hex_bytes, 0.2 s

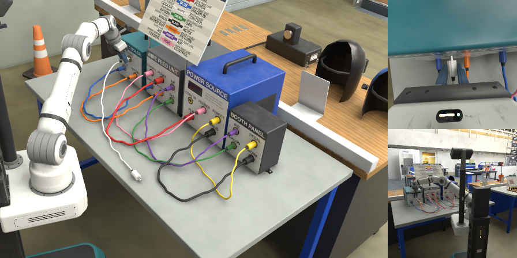R -268 1022 1963, 30 92 25, 65 -1 -76, 21. Base. Camera 1162, 4 59 81, 100 -7 0

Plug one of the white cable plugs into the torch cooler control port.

88D7FB832800800800FF3800800800
